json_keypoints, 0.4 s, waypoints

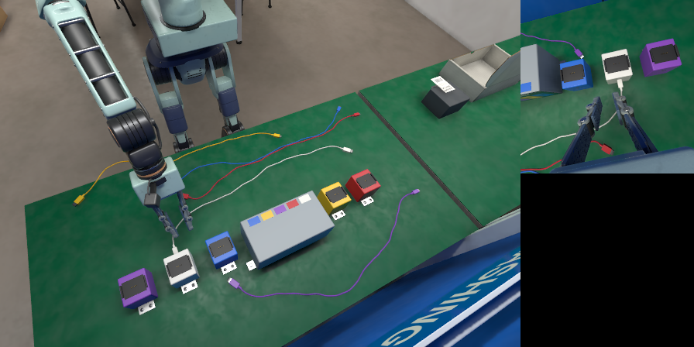R 654 -243 92, 39 2 -92, 6 -100 1, 27. Base. Camera 941 -195 764, -44 26 -86, 44 90 5
{"arm": {"points": [606.7, -245.3, 202.4, 652.2, -219.9, 91.8, 654.8, -266.7, 92.1]}, "base": [0.0, 0.0, 0.000]}

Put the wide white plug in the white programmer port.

{"arm": {"points": [583.7, -106.0, 200.8, 622.4, -72.0, 89.9, 634.1, -117.5, 90.0]}, "base": [0.2, 0.0, 0.000]}
